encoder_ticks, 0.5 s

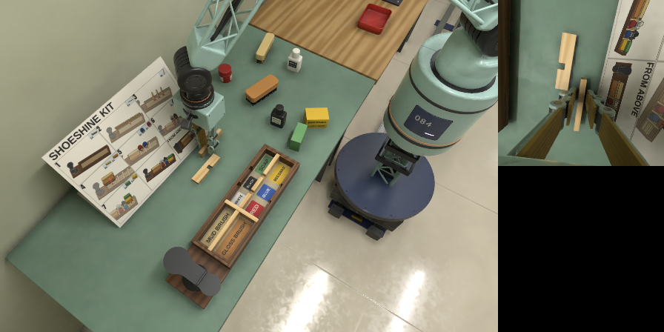R joints 44 51 96 -1 33 -44, 627 -572 850, 0 0 -100, 1 -100 0, 24. Torso joints 155. Camera 1062 -119 1814, -40 -27 -88, -55 83 0
2544,2627,3140,2041,2424,1549,24,155

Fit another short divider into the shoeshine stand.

2544,2628,3140,2041,2425,1549,0,155
